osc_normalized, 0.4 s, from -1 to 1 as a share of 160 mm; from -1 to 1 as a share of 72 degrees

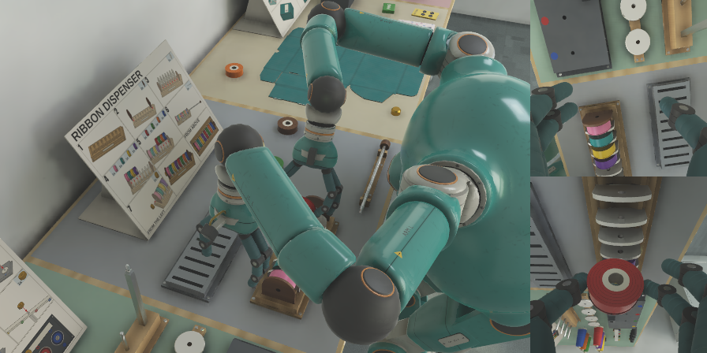R 323 165 922, 1 41 -91, -100 -6 -4, 62, tips 0 -39 146, 12 51 147, -12 30 147. L 383 401 983, 4 17 -98, 98 -21 0, 88, tips 0 52 146, 12 -54 146, -12 -51 146. Base. Camera 101 935 1750, 27 -68 -68, -93 -37 -1

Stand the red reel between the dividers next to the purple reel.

[0.012, 0.032, -0.127, 0.035, -0.007, 0.050, 0.25, 0.000, 0.000, 0.000, 0.000, 0.000, 0.000, 0.000, 0.000, 0.000, 0.000, 0.000, 0.000, 0.000, 0.000, 0.000, -0.39, 0.000, 0.000, 0.000, 0.000, 0.000, 0.000, 0.000, 0.000, 0.000, 0.000, 0.000, 0.000]
